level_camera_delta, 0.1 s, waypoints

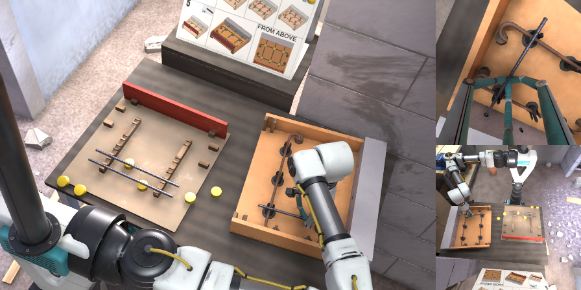R 321 1187 599, 1 100 -1, 30 0 95, 2, tips 0 -11 199, 5 2 199, -5 3 199. Base. Camera 1243, 5 82 57, 100 -6 0

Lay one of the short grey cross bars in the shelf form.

R505501498500500501498t500504499i494496497m506497497 B500500500
